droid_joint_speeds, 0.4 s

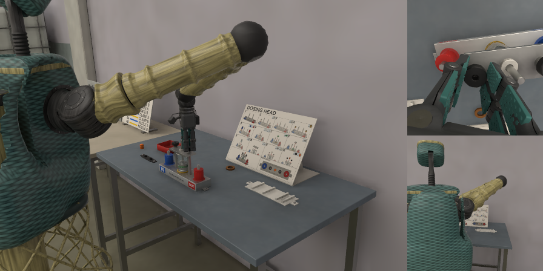R joints 131 55 37 130 -83 -63 -70, 554 -273 169, 0 0 -100, 74 67 0, 28. Torso joints 729. Base. Camera -678 -1042 668, 83 47 -30, 48 -88 -4

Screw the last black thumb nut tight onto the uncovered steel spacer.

[0.06, -0.04, -0.08, -0.01, 0.05, 0.06, 1.92, 0.79, -0.001, 0.000, 0.000, 0.000]
